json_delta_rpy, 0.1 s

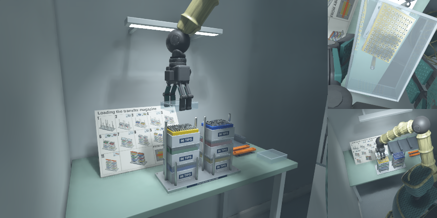R 626 -150 311, 0 -1 -100, -97 24 -1, 81. Base. Camera 216 389 423, 65 -74 -18, -75 -66 0

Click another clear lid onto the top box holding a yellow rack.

{"arm": {"position": {"x": -1.0, "y": -2.7, "z": -5.5}, "rotation": {"roll": 0.2, "pitch": 0.1, "yaw": -3.5}, "grip": 0.62}}
